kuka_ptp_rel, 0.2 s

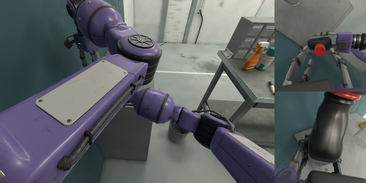R joints 62 17 -59 82 -158 41 -145, 623 238 976, 59 60 -54, 72 -70 0, 56. L joints 106 -11 97 79 96 99 94, 618 251 1131, 0 0 -100, -62 -79 0, 70. Torso joints 536. Camera 105 7 1484, 72 6 -69, 8 -100 0

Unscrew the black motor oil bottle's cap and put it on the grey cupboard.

R: GRIP(46.3)
L: PTP_REL {A1 -0.09, A2 0.11, A3 0.04, A4 -0.35, A5 0.08, A6 -0.11, A7 0.22}
L: GRIP(30.1)
